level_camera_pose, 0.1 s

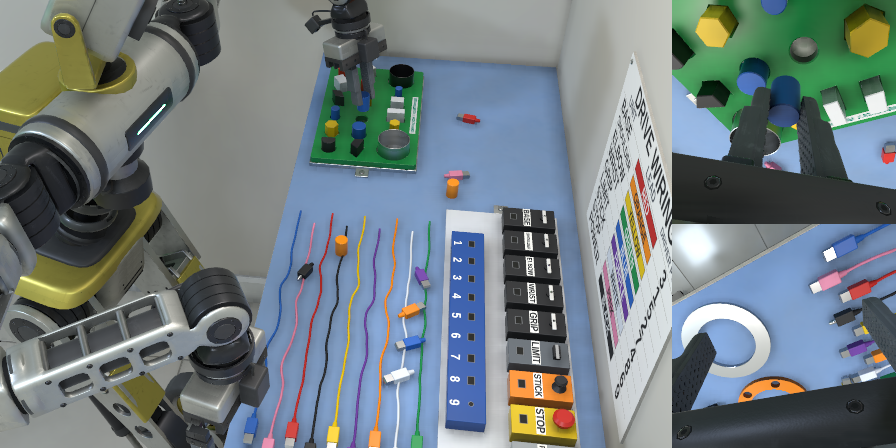R -120 817 522, 0 100 0, 36 0 93, 110. L 49 865 1255, 16 97 -18, 73 1 69, 22. Base. Camera 1800, 0 69 72, 100 0 0
R470704381500600500536500593110 L512716564516597482573501569022 B500500500

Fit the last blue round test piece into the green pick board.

R470705381 L512718568517597483571500571000
